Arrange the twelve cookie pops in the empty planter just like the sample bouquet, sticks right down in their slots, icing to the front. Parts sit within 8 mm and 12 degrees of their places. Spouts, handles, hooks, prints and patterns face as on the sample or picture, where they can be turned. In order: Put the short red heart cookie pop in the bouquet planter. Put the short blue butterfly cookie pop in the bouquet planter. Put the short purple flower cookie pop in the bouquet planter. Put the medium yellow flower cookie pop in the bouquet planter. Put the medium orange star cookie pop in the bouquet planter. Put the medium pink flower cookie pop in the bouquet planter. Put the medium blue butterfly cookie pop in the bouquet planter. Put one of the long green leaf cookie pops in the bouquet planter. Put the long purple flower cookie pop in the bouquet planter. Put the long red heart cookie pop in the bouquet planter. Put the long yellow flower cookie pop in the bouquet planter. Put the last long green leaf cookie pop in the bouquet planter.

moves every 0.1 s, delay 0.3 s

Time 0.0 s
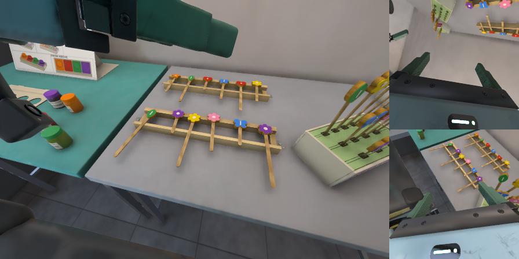C548 R557526260448565556557477579110e638546233 L499518295584534543450519584110e396542301 E511547

hold
R500498500 L500498500
R500494499e501493497 L500494499e500493498
R500488499e501487494 L500487499e499487497
R500482499501500500500e501482494 L500481499501500500500e498482496
R500477500e500478496 L500477499e498478496
R500473500e499474498 L499473499e499475496
R500472499e499473498 L499472499e500473495
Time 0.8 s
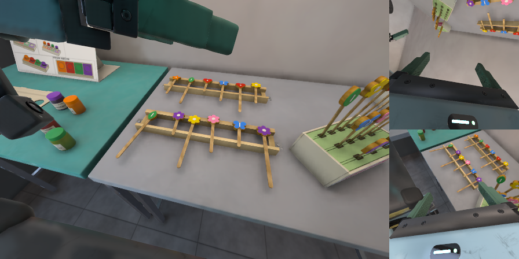C548 R557526261448564556556476579110e638546232 L500517296584533543450518585110e396541302 E511547

R499477499e499478496 L500478500e498478496
R499478499501500500500e499479495 L500478500e498479495
R500478500e500478494 L500476500501500500500e497477494
R500481500e500482494 L500481499e497481495
R500481499e499482495 L500481499e497482494
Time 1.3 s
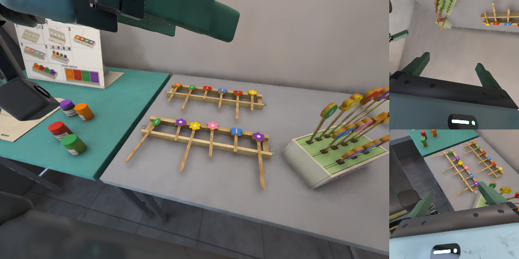C548 R557524264448564556556476579110e638546235 L500516299584534543450518585110e396542303 E511548

R500478499e499479492 L500478499e496479492
R500477499e499477491 L499477499e495477491
R500478499e499479490 L499478499e495478490
R500477500501500500500e499478490 L500477499501500499500e495477489
R500481500e499481490 L500481500e495480489
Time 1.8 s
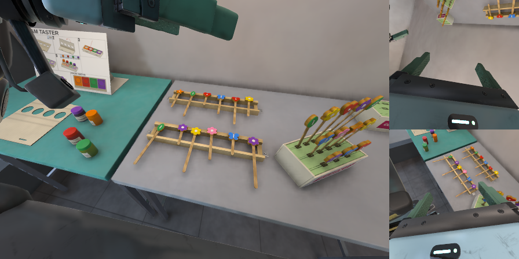C548 R558526270448564557556475579110e639547237 L501517305584533543450517585110e395542306 E511547

R500485500e498485491 L500485500500500500500e497484490
R500483500e498484490 L500484501e497483488
R500482501e497482488 L500483501e496482486
R500487502499500500500e497485486 L500488502499500500500e495485485
R501492503498500500500e497490485 L500494504498500500500e495490484
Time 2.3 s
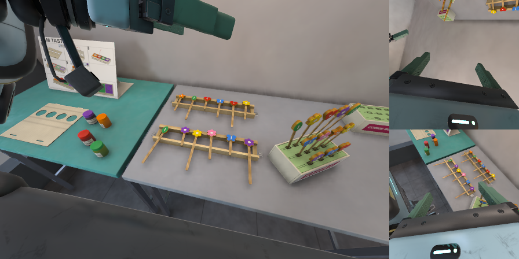C548 R560528279448563557556475579110e640550240 L503519314584532543450517585110e395544309 E511548

R501499504e498496491 L501501505498500501500
R501502503499500500500 L501503504
hold
R500496499
hold
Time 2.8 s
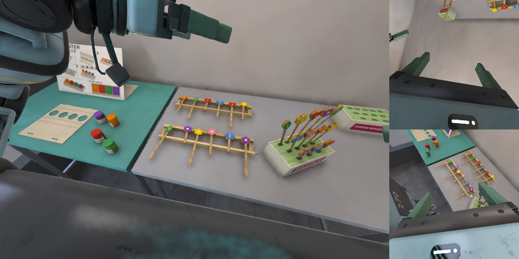C548 R562533290448565555556477580110e640554244 L505525325584535542450519584110e394548312 E511547

hold
B501499501
B502495502
B504491504
B505487507
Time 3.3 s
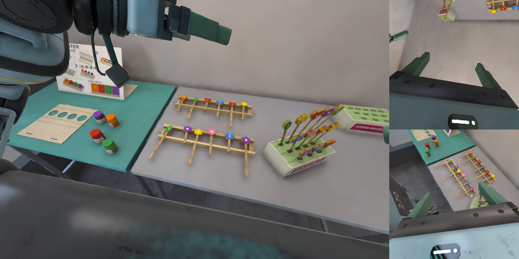C548 R562532289448565556556477579110e640553244 L505524324584534542450518585110e395547312 E511547

B507484509
B509480511
B511477512
B512474514
B513471515
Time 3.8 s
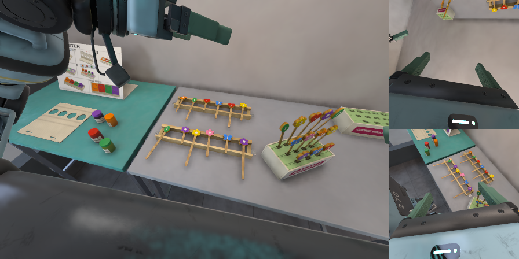C548 R562532289448565556556477579110e639553243 L505524324584534542450518585110e394547312 E511547

B514469516
B515467518
B515465519
B516463519
B517463519
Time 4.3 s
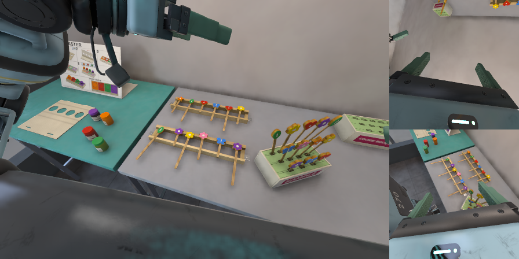C548 R562532289448565556556477579110e638553243 L505524324584534542450518585110e393547312 E511547

B517462520
B517462521
B517462520
B517463519
B517465519
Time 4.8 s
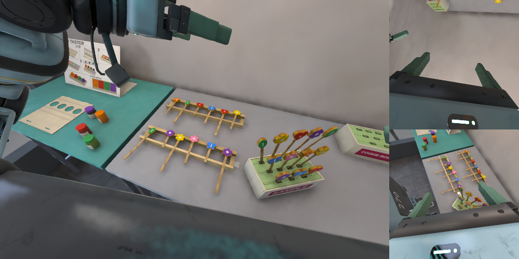C548 R562532289448565556556477579110e638553242 L505524324584534542450518585110e393547312 E511547

B516466519
B515467518
B513469516
R500500499 B512472514
B511475513
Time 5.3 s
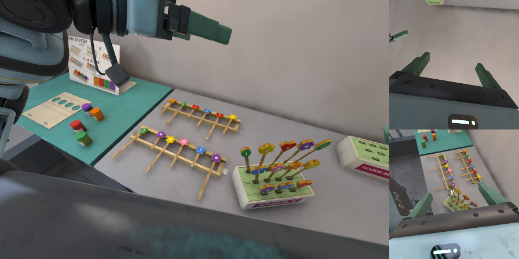C548 R562532289448565556556477579110e640553244 L505524324584534542450518585110e394547312 E511547

L498500500 B510479512
B508482510
B507485508
B505488506
B503492504
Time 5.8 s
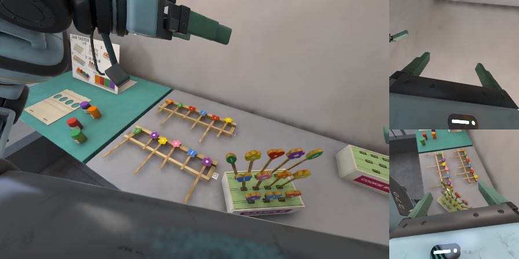C548 R562532289448565556556477579110e639553243 L505524324584534542450518585110e393547312 E511547

hold
hold
hold
hold
hold
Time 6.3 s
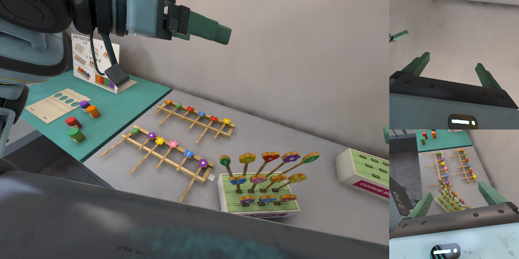C548 R562532289448565556556477579110e640553244 L505524324584534542450518585110e394547312 E511547

hold
E488498
E461495
E429491
E404488
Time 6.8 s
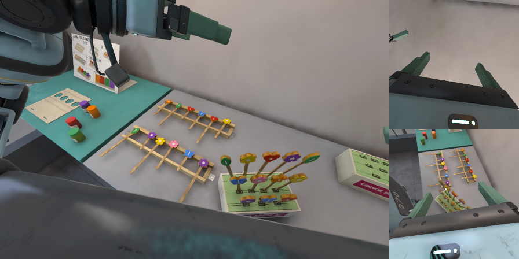C548 R561532290448565555555477580110e640553245 L504524324584534543449518584110e393547311 E510547

E398487
E413489
E444493
hold
hold
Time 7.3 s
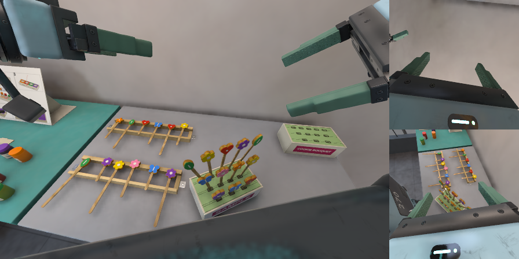C544 R530533310429565527515477596110e620554304 L463525316557534575418518554110e370548257 E484544

hold
hold
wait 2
R498501501499499499460 L500500502498499498460
R496502502498498499460 L500500505496498496460
R494504503497496498460 L500501510493497493460
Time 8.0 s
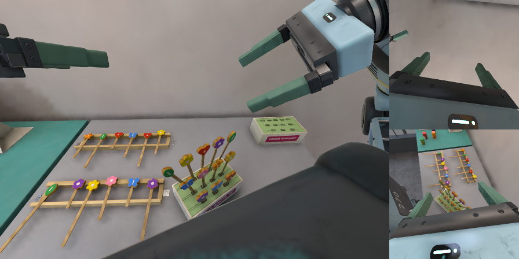C544 R522533313427565520506477597110e613554316 L455525312549534580413518546110e368548244 E479543

R492505503496495497460 L500502514490495489460
R489507504494493496460 L500503517486493485460
R486508505492491494469 L500505519484492483500
R483510506490489493500 L499507520483491483500
R482511506489488493500 L498508521483489483500
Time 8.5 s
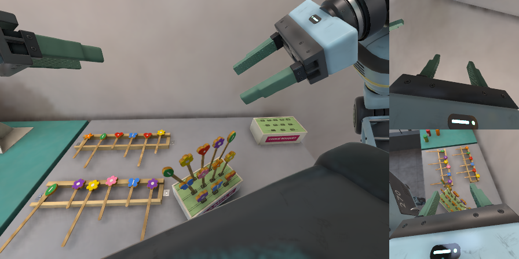C544 R519535314428568512499482598058e607555320 L455526317549538579414536537051e370549249 E479543

R482511505489488493500 L498510520483489484500
R483510504489488493500 L498512519483489484500
R483511503489488493500 L497514518484487484500
R483511504489489493500 L496515518484487484500
R483511503488489493500e476499508 L495517517484487484500
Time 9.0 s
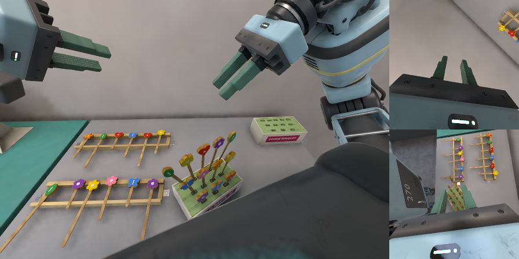C544 R511540316437576485478501598034e595557327 L455529327548546575425566508033e374550254 E479543

R484510503487489492500e481494506 L494520517484486485500
R485510503487490492500e482493505 L493521516484485486500
R485511503488491493500e481494505 L493521515485484486500
R484512504487491493500e480495505 L492524515485484486500
R485513504486492492500e479494504 L490526514485484486500
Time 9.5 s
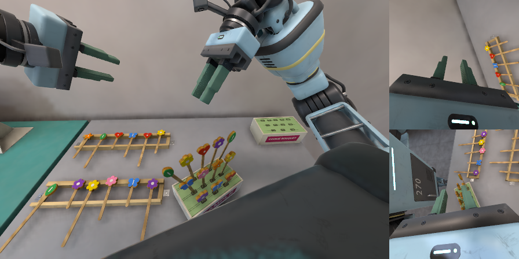C544 R501547318456576452458530586034e578557333 L452539338544556570454581464033e379554260 E479543

R485513504486493492500e478495503 L489526513486483486500
R484514505486494492500e477497503 L489528512487482487500
R485517507486496491500e475500503 L487531511487482487500
R485519509485498490500e476500501 L485531510487481487500
R485521512486500490500e477503500 L484531509487480488500
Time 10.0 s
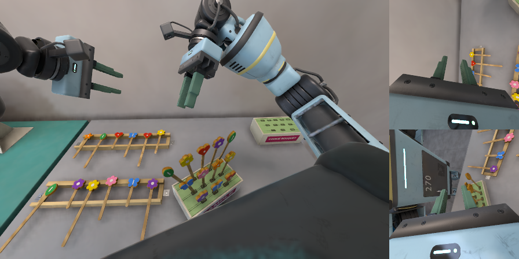C544 R492554320476565428452557567034e566554335 L447553346539564566492574433033e380560262 E479543

R486525515487503490500 L484534509487480488500
R489528518488507490500 L482536508488480489500
R493527522491509491500 L480534507490479489500
R498527526496512492500 L479536505490479489500
R502525529499514493500 L478538504490478490500
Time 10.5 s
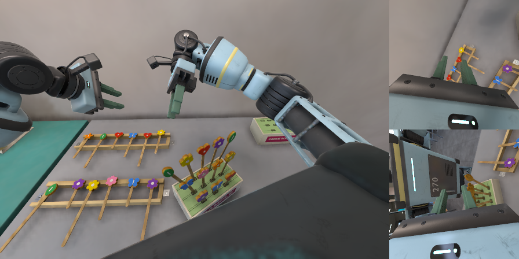C544 R485566327487546412464580548034e555558335 L439571351531572562534553422033e381567261 E479543

R508521532503514494500 L477538503491478490500
R513517534507514495500 L475539503491477490500
R517511534510515497500 L473541502492477491500
R520505533512514498500 L472543502493477492500e499515491
R523499532513512498500 L471546502494476492500e500516491
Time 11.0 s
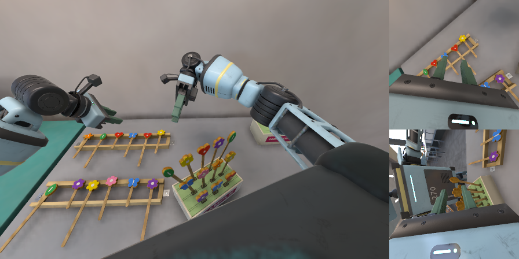C544 R486579342472545415488586550034e556560334 L427591353521578559573528437033e381577257 E479543

R523494530514511498500 L469547503495476492500
R522491526514509499500 L469548503496477493500
R520489521513507499500 L470547503496479494500
R517489516510505499500 L474541503497482495500
R513490511508503499500 L478533503499485496500
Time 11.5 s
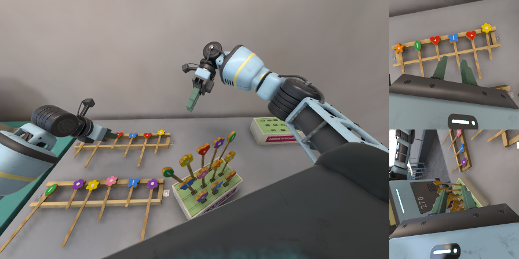C544 R496580357457562434504574568034e567556334 L413613355509582556595510469033e381584253 E479543

R508493507506502500500 L485523502500489497500
R505496504 L491514501500494498500
R502498502501500500500 L496506500500497500500
L499502500
hold
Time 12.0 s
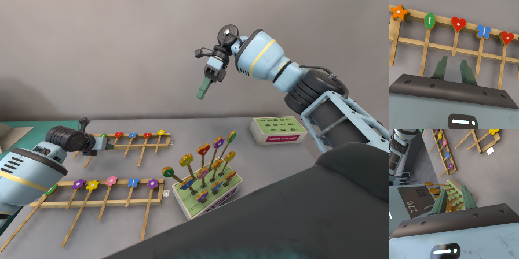C544 R504575366453574451511560579034e576551333 L400633356500584554600500500033e385592251 E479543

hold
hold
L502504504
L504508508
L504510508
L502509507
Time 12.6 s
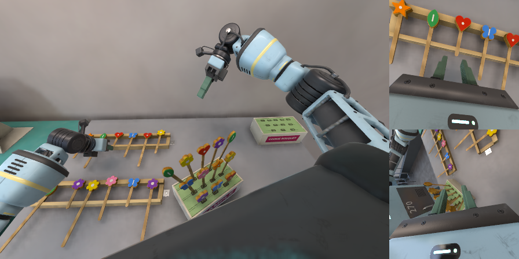C544 R505574366453574452511559580034e576551333 L399635357498584554600500503033e386593251 E479543

L500508505
L500507505
L500507504
L500506503
hold
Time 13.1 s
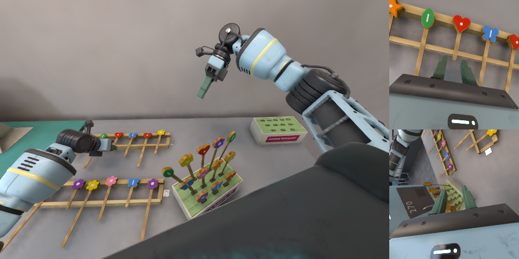C544 R505574366453574452511559580034e576551333 L400640361498584554600500503033e389594255 E479543

hold
hold
L500500500500500500476
hold
hold
hold
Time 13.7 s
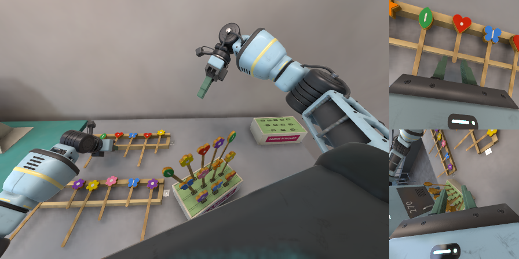C544 R505574366453574452511559580034e576551333 L400642362498584554600500503033e390594255 E479543

hold
hold
L500497499
L500492498
L504485497501501500500
L510477497503504501500
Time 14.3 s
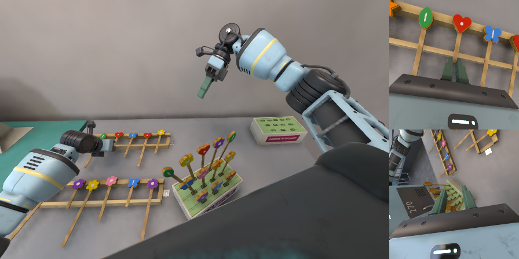C544 R505574366453574452511559580034e576551333 L400642362498584554600500503009e390594255 E479543

L522474499507508503500e492496494
L537476504512512505500
L548481508515516506500
L554485510517518506500
L556486511518518506500
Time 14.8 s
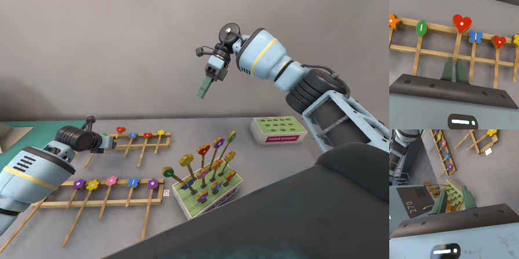C544 R505574366453574452511559580034e576551333 L407631361501580560600504495009e387593253 E479543

L557487511518518506500
L556486512518518507500
L556486511517518507500e515505509
L556486511517518506500e515503511
L556484511518518506500e517502513
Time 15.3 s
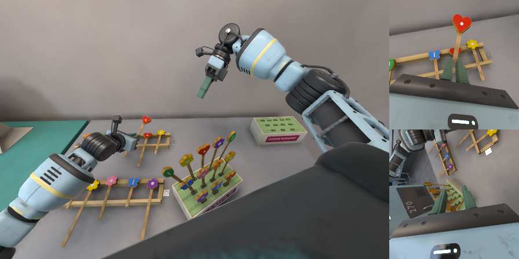C544 R504574366453574452511559580034e576551333 L437623366516557580592522466009e391598253 E479543

L556484510518518506500e518500515
L555482510518517506500e519496518
L550483508516516506500e518493518
L543484506512513505500e516491517
L531485504508509503500
